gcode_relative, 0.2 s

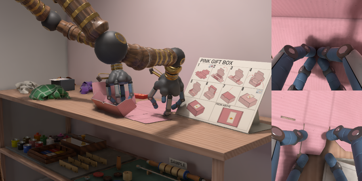R 731 -172 44, 21 50 -84, 88 -48 -6, 60, tips 0 -40 179, 40 0 179, 0 40 178, -44 2 180. L 619 27 23, 0 -25 -97, -72 67 -18, 12, tips 0 15 178, 16 0 179, 0 -16 179, -16 0 178. Base. Camera -323 -1514 373, 55 82 -15, 83 -55 0

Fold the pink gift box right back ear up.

T1 G91 G1 X-0.2 Y-0.4 Z7.6 A3.6 B0.3 C0.1 S60.0
T1 M100 (ring) 1.6 -0.8 -0.4
T2 G91 G1 X0.1 Y-0.3 Z-0.1 A0.0 B0.0 C0.0 S31.8
T2 M100 (ring) 0.0 -1.0 1.0
